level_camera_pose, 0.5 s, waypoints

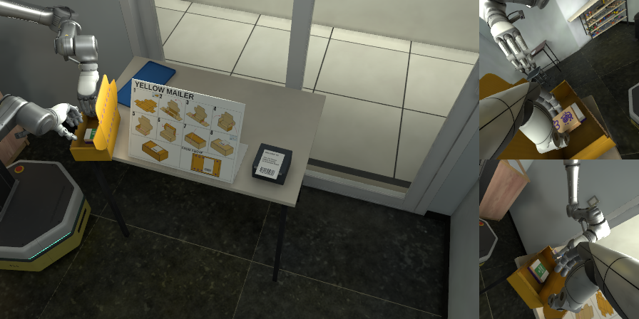R -575 1098 980, 25 96 13, -18 -9 98, 44, tips 14 20 134, 25 81 136, 7 81 136, -11 82 132. L -574 1184 1167, 3 100 -1, 2 1 100, 35, tips 14 -24 134, 25 -76 135, 6 -76 135, -11 -76 131. Base. Camera 2090, -1 79 61, 100 1 0
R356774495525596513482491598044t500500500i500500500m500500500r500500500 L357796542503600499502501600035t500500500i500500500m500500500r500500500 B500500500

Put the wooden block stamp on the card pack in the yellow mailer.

Rm500499500 L357805528503600499502501600021t500482496i499510498m501505498r500502500 B500499500
